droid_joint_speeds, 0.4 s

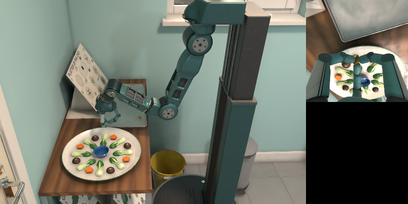R joints -4 13 111 -30 -95 -141, 476 -29 64, 0 -1 -100, -70 72 0, 11, tips 0 -15 136, 12 7 136, -11 7 136. Torso joints 646. Base. Camera 300 1148 935, -3 -84 -54, -100 3 1

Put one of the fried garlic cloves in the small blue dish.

[-0.61, 0.11, -0.16, -0.18, -0.12, 0.31, 1.00, 0.000, 0.000, 0.000, 0.002, 0.000, 0.003, 0.000, 0.000, 0.000, 0.000, 0.000, 0.000, 0.000]
